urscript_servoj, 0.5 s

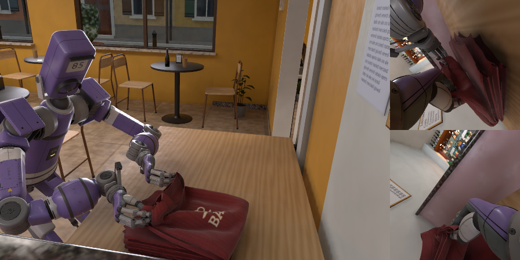R joints 78 40 -58 112 -27 -90 166, 652 -224 121, 99 12 -12, 12 -99 0, 3, tips 12 37 124, 22 53 126, 4 56 127, -12 48 121. L joints 87 30 -67 114 -8 -47 -21, 628 -18 121, 99 12 -12, -12 99 0, 1, tips 18 -41 124, 21 -59 125, 4 -56 126, -13 -52 122. Torso joints 282. Base. Camera 1082 -892 698, -37 86 -36, 91 40 3
servoj([1.3663, 0.7023, -1.0046, 1.9514, -0.4744, -1.5636, 2.8904]) # right
rq_move(248) # right
set_thumb([0.012, 0.037, 0.124]) # right
set_index([0.022, 0.053, 0.126]) # right
set_middle([0.004, 0.056, 0.127]) # right
set_ring([-0.012, 0.048, 0.121]) # right
servoj([1.5198, 0.5253, -1.1628, 1.9913, -0.1435, -0.8204, -0.3583]) # left
rq_move(252) # left
set_thumb([0.018, -0.041, 0.124]) # left
set_index([0.021, -0.059, 0.125]) # left
set_middle([0.004, -0.056, 0.126]) # left
set_ring([-0.013, -0.052, 0.122]) # left
set_torso([0.282])
set_base([0.000, 0.000, 0.0000])

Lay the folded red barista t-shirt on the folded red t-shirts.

servoj([1.2871, 0.6971, -0.9502, 1.9787, -0.5258, -1.5483, 2.8776]) # right
rq_move(255) # right
set_thumb([0.019, 0.071, 0.108]) # right
set_index([0.019, 0.031, 0.116]) # right
set_middle([0.005, 0.042, 0.119]) # right
set_ring([-0.011, 0.044, 0.119]) # right
servoj([1.4851, 0.5287, -1.1697, 2.0205, -0.1917, -0.8350, -0.3533]) # left
rq_move(255) # left
set_thumb([0.019, -0.071, 0.107]) # left
set_index([0.020, -0.041, 0.118]) # left
set_middle([0.005, -0.045, 0.120]) # left
set_ring([-0.012, -0.052, 0.122]) # left
set_torso([0.281])
